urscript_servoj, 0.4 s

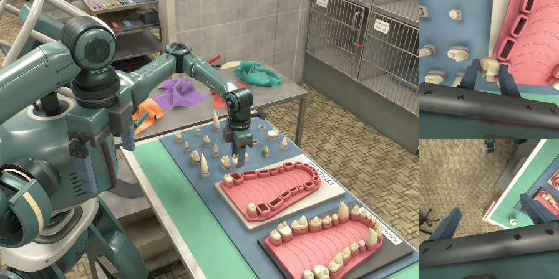R joints 164 38 -116 96 -33 109 -125, 299 -186 477, 0 0 -100, 0 100 0, 110. L joints 100 86 -106 120 -92 85 73, 350 386 96, 0 1 -100, 62 -78 0, 37. Torso joints 394. Base. Camera 654 -656 910, -29 77 -57, 94 35 -1
servoj([2.8554, 0.6675, -2.0186, 1.6831, -0.5726, 1.9034, -2.1847]) # right
rq_move(0) # right
servoj([1.7472, 1.4981, -1.8457, 2.0958, -1.6134, 1.4823, 1.2723]) # left
rq_move(170) # left
set_torso([0.394])
set_base([0.000, 0.000, 0.0000])

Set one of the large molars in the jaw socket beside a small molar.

servoj([2.8540, 0.6722, -2.0203, 1.6950, -0.5745, 1.8950, -2.1818]) # right
servoj([1.7329, 1.3992, -1.8707, 2.1224, -1.6160, 1.4364, 1.6221]) # left
rq_move(193) # left
set_torso([0.397])
